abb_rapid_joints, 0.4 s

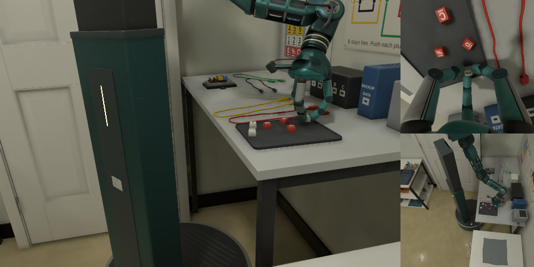R joints 63 18 58 -35 -96 -61, 188 -343 31, 0 0 -100, 100 1 0, 16, tips 0 -15 153, 15 9 152, -14 8 152. Torso joints 837. Base. Camera -521 -652 269, 67 65 -36, 68 -73 -4
MoveAbsJ [62.6,18.2,58.2,-34.9,-95.9,-60.6], vmax, fine, tool0;
g_MoveTo 15.6;
Set_thumb [0.0,-15.1,152.8];
Set_index [14.8,8.5,151.8];
Set_middle [-13.9,8.0,151.9];
Set_torso [837.2];
Set_base [0.0,0.0,0.0];

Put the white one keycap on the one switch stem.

MoveAbsJ [61.1,14.5,73.4,-35.8,-105.8,-66.2], vmax, fine, tool0;
g_MoveTo 0.7;
Set_thumb [0.0,-11.4,151.2];
Set_index [11.9,7.4,150.9];
Set_middle [-11.0,6.4,150.9];
